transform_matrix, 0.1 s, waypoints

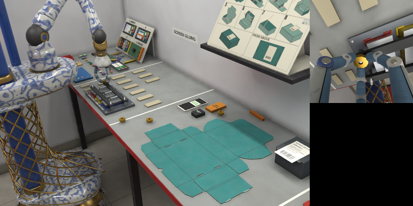R 346 -87 63, -1 1 -100, -78 -63 0, 24, tips 0 -20 146, 17 9 145, -18 9 146. Base. Camera -224 -1746 808, 41 78 -47, 86 -50 -7
matrix: 0.626 -0.780 -0.014 0.346 -0.780 -0.626 0.010 -0.087 -0.017 0.004 -1.000 0.063; gripper: 0.024; thumb: 0.000 -0.020 0.146; index: 0.017 0.009 0.145; middle: -0.018 0.009 0.146
base: 0.000 0.000 0.000

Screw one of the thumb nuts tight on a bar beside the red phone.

matrix: 0.173 -0.985 -0.007 0.345 -0.985 -0.174 0.016 -0.087 -0.017 0.004 -1.000 0.064; gripper: 0.009; thumb: 0.000 -0.019 0.145; index: 0.015 0.009 0.145; middle: -0.016 0.008 0.146
base: -0.001 0.000 0.000
